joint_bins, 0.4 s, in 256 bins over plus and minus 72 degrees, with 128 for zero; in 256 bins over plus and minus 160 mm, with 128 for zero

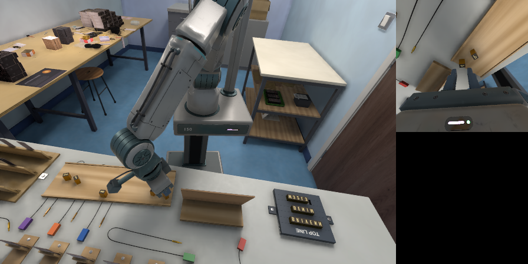R joints -1 39 -33 107 32 59 5, 477 -146 870, -16 22 -96, -81 -59 0, 25. Torso joints 495. Base. Camera 793 -91 1381, -74 8 -66, 5 100 6

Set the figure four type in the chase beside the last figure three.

130 130 129 127 129 127 127 58 128 128 128 128
